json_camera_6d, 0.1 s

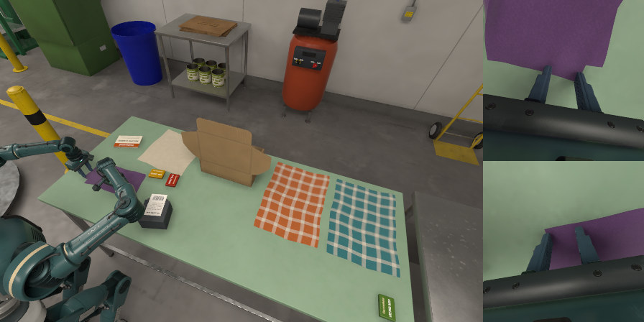R -608 160 1216, -3 68 74, -93 -28 23, 36. L -840 62 1299, -3 67 74, -36 68 -63, 36. Base. Camera 1857, 2 -68 -74
{"right": {"position": [-0.608, 0.160, 1.216], "rotation": [-0.360, 0.681, -0.638, -0.933, -0.282, 0.225], "gripper": 0.036}, "left": {"position": [-0.840, 0.062, 1.299], "rotation": [0.932, 0.282, -0.225, -0.360, 0.684, -0.634], "gripper": 0.036}, "base": [0.000, 0.000, 0.000]}

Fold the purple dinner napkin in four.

{"right": {"position": [-0.608, 0.162, 1.218], "rotation": [-0.360, 0.681, -0.638, -0.933, -0.282, 0.225], "gripper": 0.036}, "left": {"position": [-0.840, 0.063, 1.300], "rotation": [0.933, 0.282, -0.225, -0.360, 0.684, -0.634], "gripper": 0.036}, "base": [0.000, 0.000, 0.000]}
